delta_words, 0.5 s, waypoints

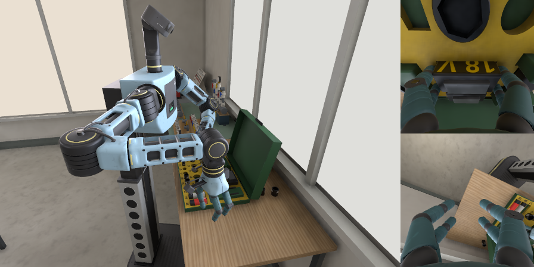R 35 496 485, 3 100 -1, -56 2 83, 43, tips 19 -30 131, 19 29 131, -19 29 131, -19 -30 131. L 74 764 970, 39 92 7, -18 0 98, 106, tips 19 60 132, 19 -63 132, -19 -58 132, -19 57 132. Base. Camera 812, 0 45 89, 100 1 0

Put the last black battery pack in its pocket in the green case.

R right 0 open 1t500501500m500500500r500500500 L down 1 tipaway 0 open 3t500502500i500499500m500498500r500502500 B500500500
